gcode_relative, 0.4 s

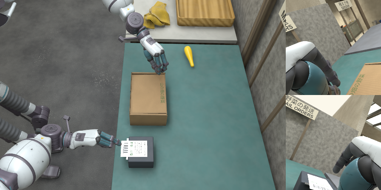R 615 -295 118, 76 1 -64, 63 -21 75, 31, tips 21 23 153, 22 93 154, 8 54 93. L 811 67 183, 28 -39 -88, -63 61 -47, 0, tips 22 -46 153, 30 -64 154, 6 -64 155. Base. Camera 750 -792 1168, -1 58 -81, 100 2 0

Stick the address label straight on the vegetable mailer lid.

T1 G91 G1 X8.3 Y0.2 Z-17.3 A0.0 B0.0 C0.0 S23.0
T1 M100 (thumb) 0.1 6.7 0.0
T1 M100 (index) 1.0 -5.0 0.1
T2 M100 (thumb) 0.6 -6.7 -2.2
T2 M100 (index) -0.4 4.9 -1.1
T2 M100 (middle) 0.0 2.7 -1.0
